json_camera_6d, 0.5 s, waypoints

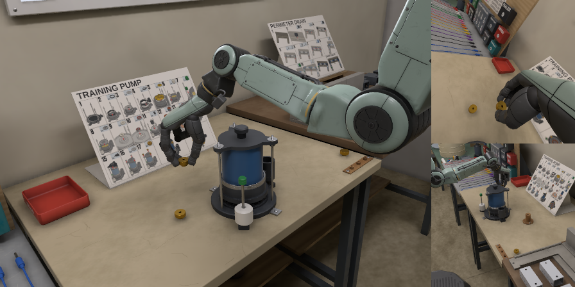R -78 37 860, 4 91 41, -98 -5 21, 18, tips 20 37 148, 30 74 150, 8 74 149, -14 52 67. Base. Camera 516, -6 -91 -40
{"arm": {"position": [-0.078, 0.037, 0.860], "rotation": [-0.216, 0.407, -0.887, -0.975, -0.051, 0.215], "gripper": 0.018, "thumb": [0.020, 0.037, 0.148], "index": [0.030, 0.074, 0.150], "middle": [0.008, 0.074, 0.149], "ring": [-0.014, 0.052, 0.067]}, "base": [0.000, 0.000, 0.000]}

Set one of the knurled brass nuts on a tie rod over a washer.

{"arm": {"position": [-0.038, -0.025, 0.818], "rotation": [0.162, 0.378, -0.911, -0.986, 0.103, -0.133], "gripper": 0.003, "thumb": [0.022, 0.058, 0.141], "index": [0.029, 0.062, 0.146], "middle": [0.007, 0.064, 0.145], "ring": [-0.014, 0.052, 0.067]}, "base": [0.000, 0.000, 0.000]}
